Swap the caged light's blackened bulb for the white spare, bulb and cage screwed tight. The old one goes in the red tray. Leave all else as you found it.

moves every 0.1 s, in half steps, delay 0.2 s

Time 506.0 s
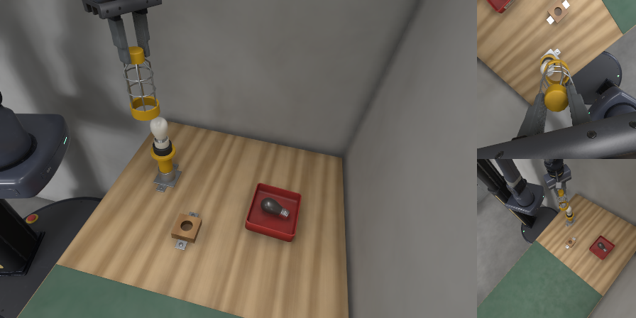C546 R461561371500600499446499416030e376509380

R505532510501476498500
R501522503500492500500
hold
hold
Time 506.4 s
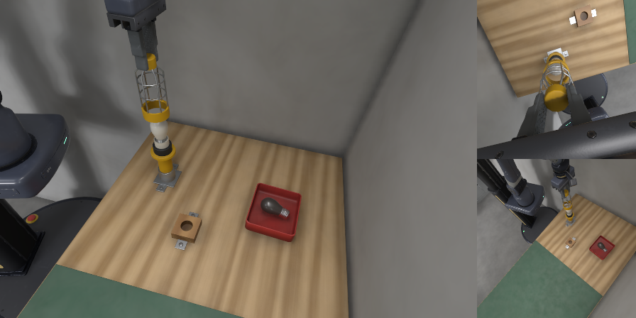C546 R463567375500600500476500403030e378510381

hold
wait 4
R499520497
R499544497
R499564497
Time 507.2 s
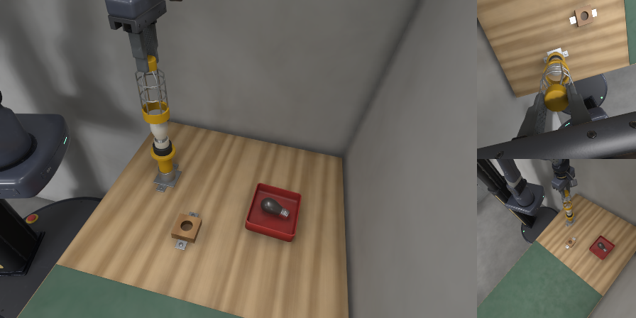C546 R464567375500600499476500403030e379510381

R500572500
R500568500
R498556499
R498540499
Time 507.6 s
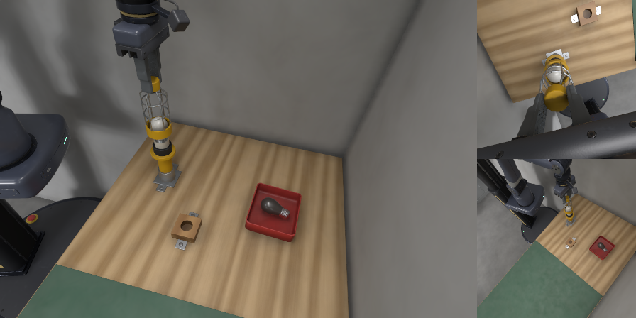C546 R464580375500600500476500403030e380510381

R498526499
R498518499
R498518499500500500500
hold
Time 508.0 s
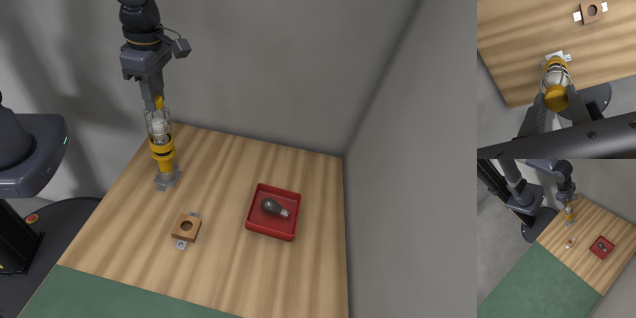C546 R464591375500600500476500403030e382511381

R499504497
hold
hold
R499504497500528500500
R499504497500560500500
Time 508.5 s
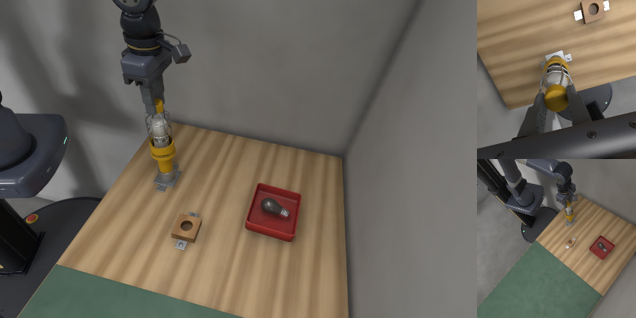C546 R464592375500600500476500403030e382511381

R499504497500584500500
R499504497500602500500
R499504497500610500500
R499504497498612499500
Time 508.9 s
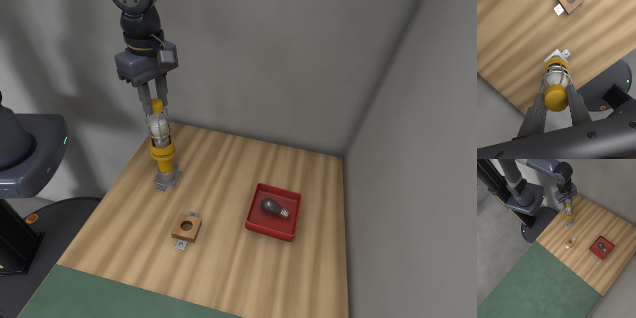C546 R464592375500600500426500433030e382511381

R499504497498612499500
R499504497498610499500
R499504497498610499500
R499504497498612499500
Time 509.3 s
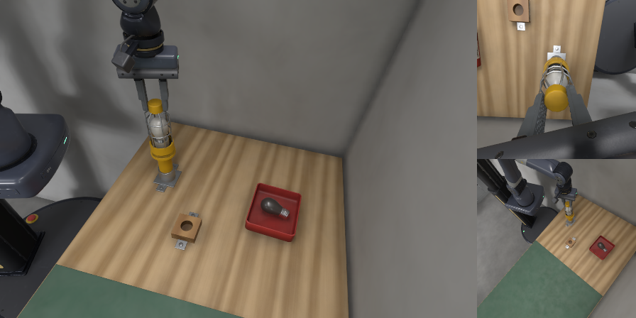C546 R464592375500600500400500499030e382511381

R499504497498612499500
R499504497498610499500
R499504497498612499500
R499504497498612499500
